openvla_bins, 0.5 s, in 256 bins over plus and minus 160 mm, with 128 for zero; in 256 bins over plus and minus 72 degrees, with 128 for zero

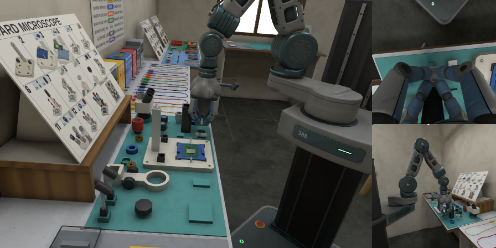R 58 -16 917, -7 90 43, -78 22 -59, 16, tips 0 -17 157, 19 0 158, 0 18 158, -18 0 158. Base. Camera 1215, 7 -90 -43

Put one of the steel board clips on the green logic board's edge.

113 131 77 123 201 163 1 128 128 128 128 128 128 128 128 128 128 128 128 128 128 128
